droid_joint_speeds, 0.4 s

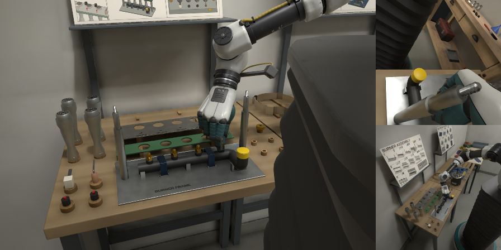R joints -30 65 98 103 -57 -90, 230 -415 56, 0 0 -100, 23 97 0, 5, tips 13 32 124, 16 60 124, 7 44 67, -10 40 60, -22 40 54. Torso joints 462. Base. Camera 179 170 393, 20 -88 -44, -98 -22 -2

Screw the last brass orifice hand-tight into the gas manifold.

[0.77, -0.68, -0.21, -0.98, -1.71, -1.20, 0.97, 0.003, 0.000, -0.002, 0.000, 0.000, 0.000, 0.000, 0.000, 0.000, 0.000, 0.000, 0.000, 0.000, 0.000, 0.000, 0.000, 0.000, 0.000, 0.000]
